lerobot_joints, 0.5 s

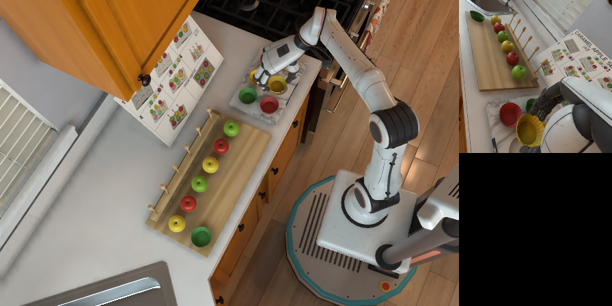R joints 49 7 98 15 88 -121, 487 -273 101, 3 3 -100, 82 56 4, 61, tips 21 25 176, 33 107 178, 9 107 177, -14 60 80, -31 60 72. Torso joints 408. Base. Camera 274 475 1460, 19 -30 -93, -93 -35 -8
{"j1.pos": 49.3, "j2.pos": 7.5, "j3.pos": 98.3, "j4.pos": 15.3, "j5.pos": 88.0, "j6.pos": -121.1, "grip.pos": 45, "thumb_x.pos": 21.3, "thumb_y.pos": 24.5, "thumb_z.pos": 176.4, "index_x.pos": 33.4, "index_y.pos": 107.1, "index_z.pos": 177.9, "middle_x.pos": 8.6, "middle_y.pos": 106.7, "middle_z.pos": 177.3, "ring_x.pos": -14.4, "ring_y.pos": 60.3, "ring_z.pos": 79.5, "little_x.pos": -31.3, "little_y.pos": 59.5, "little_z.pos": 72.0, "t1.pos": 408.2, "forward.pos": 0.0, "left.pos": 0.0, "turn_left.pos": 0.0}

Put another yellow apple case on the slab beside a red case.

{"j1.pos": 57.1, "j2.pos": 21.0, "j3.pos": 82.4, "j4.pos": 9.8, "j5.pos": 97.3, "j6.pos": -130.1, "grip.pos": 34, "thumb_x.pos": 21.5, "thumb_y.pos": 33.7, "thumb_z.pos": 175.3, "index_x.pos": 33.1, "index_y.pos": 101.6, "index_z.pos": 177.1, "middle_x.pos": 8.5, "middle_y.pos": 102.8, "middle_z.pos": 176.3, "ring_x.pos": -14.7, "ring_y.pos": 60.6, "ring_z.pos": 79.3, "little_x.pos": -30.5, "little_y.pos": 59.1, "little_z.pos": 72.7, "t1.pos": 408.2, "forward.pos": 0.0, "left.pos": 0.0, "turn_left.pos": 0.0}
